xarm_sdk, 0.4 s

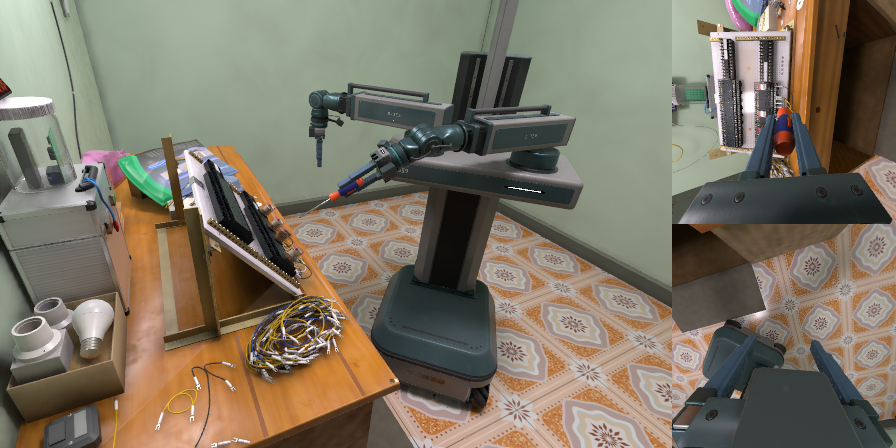R -43 -580 783, 0 0 -100, -91 -42 0, 80. L 442 -311 899, 46 -72 -52, -47 30 -83, 23. Camera 1267 -57 1274, -83 -28 -49, -34 94 4
right.set_servo_cartesian([-43.4, -579.7, 783.3, 180.0, 0.2, -65.3])
right.set_gripper_position(850)
left.set_servo_cartesian([442.4, -311.5, 898.9, -121.8, -11.6, -140.2])
left.set_gripper_position(243)

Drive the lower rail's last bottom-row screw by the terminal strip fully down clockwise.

right.set_servo_cartesian([-43.3, -579.6, 783.2, 180.0, 0.2, -65.3])
left.set_servo_cartesian([421.8, -359.3, 897.5, -122.7, 14.4, -150.3])
left.set_gripper_position(0)
